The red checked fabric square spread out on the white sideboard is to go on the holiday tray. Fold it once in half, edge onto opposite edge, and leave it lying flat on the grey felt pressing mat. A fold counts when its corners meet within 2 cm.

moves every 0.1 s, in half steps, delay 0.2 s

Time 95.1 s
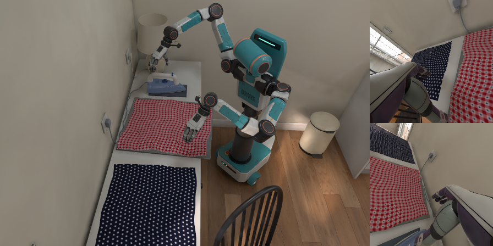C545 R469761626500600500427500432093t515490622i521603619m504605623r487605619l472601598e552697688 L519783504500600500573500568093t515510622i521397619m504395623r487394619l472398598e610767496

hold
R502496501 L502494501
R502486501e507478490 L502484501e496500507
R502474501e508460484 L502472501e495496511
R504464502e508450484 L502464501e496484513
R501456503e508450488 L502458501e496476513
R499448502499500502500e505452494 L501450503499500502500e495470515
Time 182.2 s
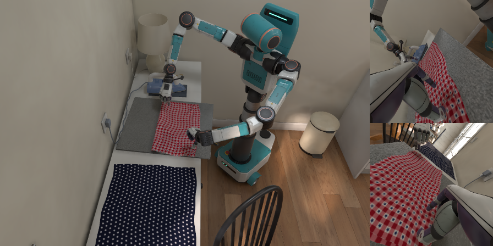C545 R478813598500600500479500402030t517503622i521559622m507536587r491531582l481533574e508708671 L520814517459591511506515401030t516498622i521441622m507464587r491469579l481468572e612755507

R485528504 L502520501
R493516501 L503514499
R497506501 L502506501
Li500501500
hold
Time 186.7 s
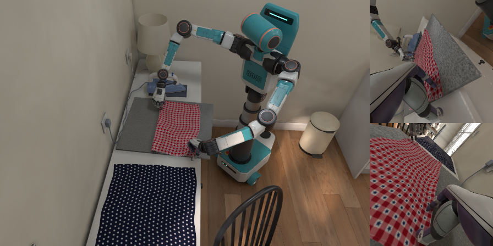C545 R470822599500600500479500402032t518501622i521559622m507536587r491531582l481533574e506718670 L521822502455589497517505402030t510498622i521441622m507464587r491469579l481468572e614758507

L499500502
L500502500
L500506500
L499506502i500499500
L499506502
L500508500
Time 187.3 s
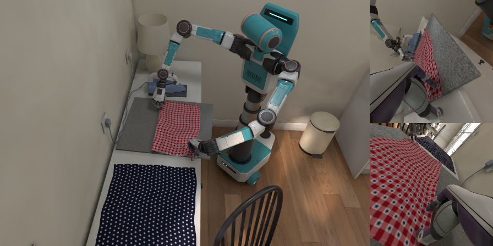C545 R470822599500600500479500402031t518501622i521559622m507536587r491531582l481533574e506718670 L521822502455589497517505402030t510498622i521442622m507464587r491469579l481468572e614759508

L501510498i500501500
L501508494i500505499
L501506489i500506499
L502506487i500508498
L503504486i500504499
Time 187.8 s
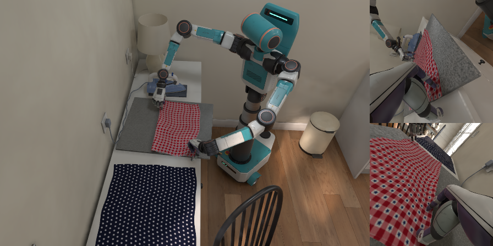C545 R470822599500600500479500402031t518502622i521559622m507536587r491531582l481533574e506718670 L520822502455589497517505402029t510498622i521443622m507464587r491469579l481468572e613759508

L503504486i500498501
L502504487i500492502
L501504485i500490502
L500504487i501490502
L499506488i501491502
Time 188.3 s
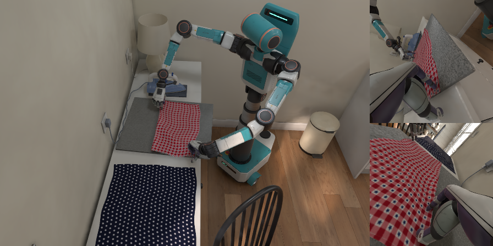C545 R470822599500600500479500402031t518502622i521559622m507536587r491531582l481533574e506718670 L521822499455589497517505402030t510498622i521442622m507464587r491469579l481468572e611758509

L501506489i501496501
L501506494i501502500
Li501504500
hold
L502506496
